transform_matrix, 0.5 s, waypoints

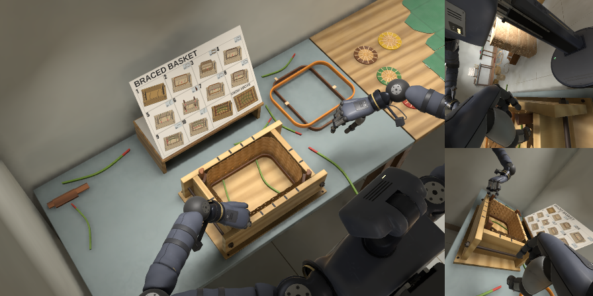R 439 -315 961, 13 28 -95, 40 86 31, 23, tips 16 20 125, 15 72 126, 7 43 74, -10 40 66, -21 39 60. L 403 135 915, 32 -35 -88, 77 64 2, 22, tips 16 -21 124, 15 -73 126, 6 -44 70, -10 -40 61, -21 -38 57. Base. Camera -93 554 2410, 42 -30 -86, -59 -81 0
right matrix: -0.906 0.402 0.128 0.439 0.422 0.863 0.277 -0.315 0.001 0.306 -0.952 0.961; gripper: 0.023; thumb: 0.016 0.020 0.125; index: 0.015 0.072 0.126; middle: 0.007 0.043 0.074; ring: -0.010 0.040 0.066; little: -0.021 0.039 0.060
left matrix: -0.555 0.770 0.316 0.403 0.686 0.638 -0.351 0.135 -0.472 0.022 -0.882 0.915; gripper: 0.022; thumb: 0.016 -0.021 0.124; index: 0.015 -0.073 0.126; middle: 0.006 -0.044 0.070; ring: -0.010 -0.040 0.061; little: -0.021 -0.038 0.057
base: 0.000 0.000 0.000

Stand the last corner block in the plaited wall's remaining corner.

right matrix: -0.906 0.403 0.128 0.440 0.423 0.863 0.277 -0.315 0.001 0.306 -0.952 0.961; thumb: 0.016 0.021 0.125; index: 0.016 0.072 0.126; ring: -0.010 0.040 0.065; little: -0.021 0.039 0.059
left matrix: -0.555 0.770 0.316 0.403 0.685 0.638 -0.351 0.135 -0.472 0.022 -0.882 0.953; thumb: 0.015 -0.020 0.124; middle: 0.006 -0.043 0.074; ring: -0.010 -0.040 0.065; little: -0.022 -0.039 0.059
